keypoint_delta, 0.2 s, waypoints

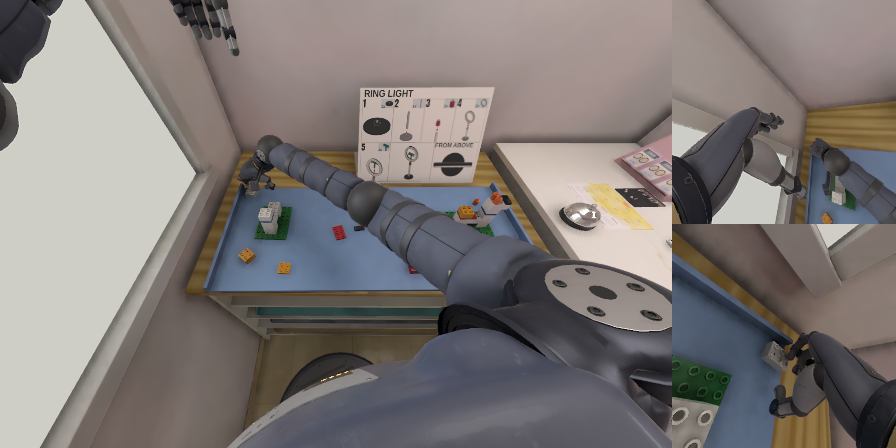R -261 543 565, 7 97 25, -97 0 25, 27, tips 16 18 106, 16 76 107, 6 44 74, -10 40 66, -22 39 59. L -198 118 493, 0 100 0, 56 0 -83, 96, tips 15 12 123, 21 -106 124, 4 -106 125, -13 -107 122, -28 -104 102. Head -24 53. Camera 1429, 0 80 60, 100 0 0

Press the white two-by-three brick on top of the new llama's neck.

R500504500500500500500500500t500500500i500500500m500500500l500500500 L500500500
